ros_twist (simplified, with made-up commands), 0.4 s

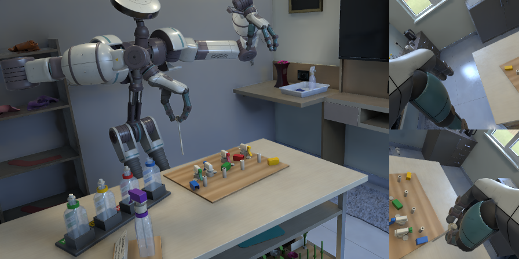R 661 -280 306, 0 1 -100, 85 52 1, 14, tips 21 37 153, 34 71 155, 9 70 154. L 545 365 468, 0 0 -100, -100 0 0, 119, tips 21 14 152, 30 -130 154, 6 -130 154. Base. Camera 1637 -1058 656, -72 63 -31, 68 73 -9

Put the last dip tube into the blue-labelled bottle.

right_twist: {linear: {x: -0.114, y: -0.199, z: 0.038}, angular: {x: -0.01, y: 0.01, z: -0.40}}
right_gripper: {position: 0.000}
right_thumb: {thumb_x: 0.000, thumb_y: 0.003, thumb_z: 0.000}
right_index: {index_x: -0.001, index_y: -0.002, index_z: 0.000}
right_middle: {middle_x: 0.000, middle_y: -0.002, middle_z: 0.000}
left_twist: {linear: {x: 0.000, y: 0.000, z: 0.000}, angular: {x: 0.00, y: 0.00, z: 0.00}}
left_gripper: {position: 0.119}
left_thumb: {thumb_x: 0.000, thumb_y: 0.000, thumb_z: 0.000}
left_index: {index_x: 0.000, index_y: 0.000, index_z: 0.000}
left_middle: {middle_x: 0.000, middle_y: 0.000, middle_z: 0.000}
cmd_vel: {linear: {x: 0.000, y: 0.000}, angular: {z: 0.000}}
